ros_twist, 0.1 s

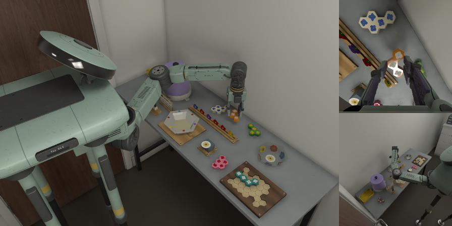R 800 -20 80, 1 0 -100, 86 -50 1, 40. Base. Camera -10 -869 1131, 34 65 -67, 86 -50 -5

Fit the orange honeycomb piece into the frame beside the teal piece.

twist: {linear: {x: -0.112, y: -0.210, z: 0.029}, angular: {x: -0.01, y: -0.04, z: 0.08}}
gripper: {position: 0.028}
cmd_vel: {linear: {x: 0.000, y: 0.000}, angular: {z: 0.00}}
